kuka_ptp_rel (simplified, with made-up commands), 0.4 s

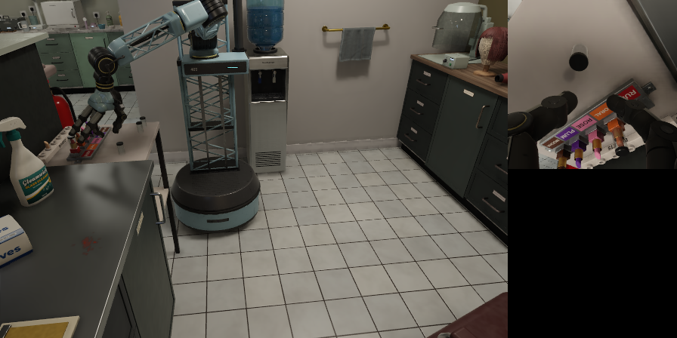R joints -11 68 -66 85 -127 -64 166, 721 -384 962, -11 -18 -98, 70 -71 6, 36, tips 0 -31 176, 30 124 157, 0 28 178, -30 125 157. Torso joints 562. Base. Camera 2019 53 1486, -86 9 -50, 12 99 -2

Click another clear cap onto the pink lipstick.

PTP_REL {A1 -2.12, A2 1.28, A3 1.00, A4 0.58, A5 0.95, A6 1.14, A7 1.91}
GRIP(35.5)
